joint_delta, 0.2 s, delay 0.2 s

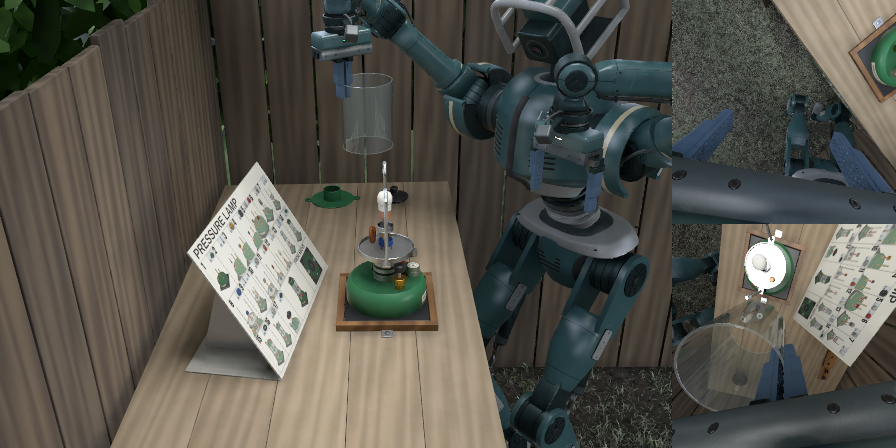R joints 138 22 -110 62 -50 110 -43, 475 -161 447, 0 0 -100, 99 -12 0, 3. L joints -8 126 37 119 -46 92 -135, 314 273 332, 0 0 -100, 0 -100 0, 110. Torso joints 351. Base. Camera 1272 1047 881, -48 -75 -45, -83 55 -4

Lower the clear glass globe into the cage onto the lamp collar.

R452321512277503532476497 L500500500501500500500500 B500500500
